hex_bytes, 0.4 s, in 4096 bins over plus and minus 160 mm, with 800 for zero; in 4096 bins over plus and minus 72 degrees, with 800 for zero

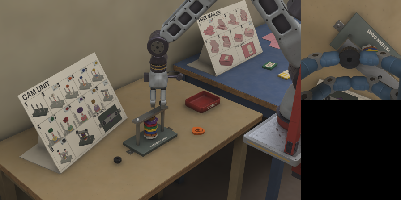R 34 838 1444, 1 100 0, -2 0 -100, 22, tips 19 -20 130, 18 18 130, -18 7 126, -18 -7 126. Base. Camera 1746, 0 49 87, 100 -1 0

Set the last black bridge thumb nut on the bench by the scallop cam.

85E8AB7D87F9800248F19800800800800800800800800800800800800800800800
